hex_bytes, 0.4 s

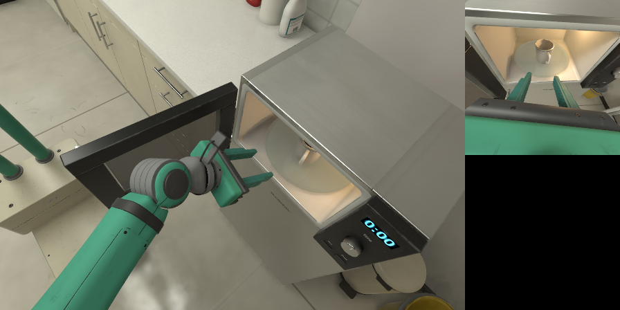R 109 530 285, 69 57 45, 52 4 -85, 58. Camera 1556, 7 86 50, 100 -9 0

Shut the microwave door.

AA55DE45F6776D69C1B11
